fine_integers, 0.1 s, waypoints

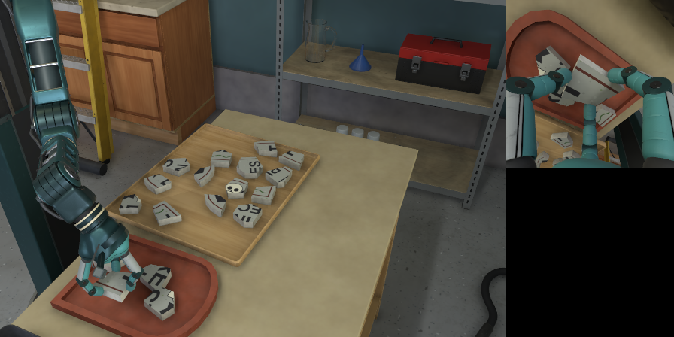R 497 -340 123, 1 0 -100, -99 -10 -1, 54, tips 0 -34 152, 30 17 152, -31 18 152. Base. Camera 1062 -829 899, -36 72 -59, 90 44 -2
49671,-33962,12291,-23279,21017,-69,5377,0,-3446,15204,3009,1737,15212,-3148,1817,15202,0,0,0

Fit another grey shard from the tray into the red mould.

49671,-33962,10291,-23363,20952,48,3935,0,-2496,14951,1515,1241,14720,-1736,968,14749,-41,0,-7
